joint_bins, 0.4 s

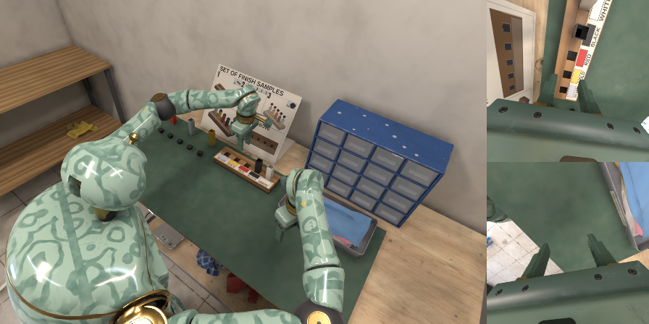R joints 115 35 -90 96 -118 121 110, 505 -162 161, -1 0 -100, 100 0 -1, 66. L joints 110 33 -89 69 -126 122 107, 603 237 138, 0 0 -100, -93 -37 0, 36. Torso joints 274. Base. Camera 137 -433 884, 40 57 -72, 85 -53 5

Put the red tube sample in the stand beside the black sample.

128 128 128 128 128 128 128 154 133 172 123 155 128 129 112 84 128 128 128 128
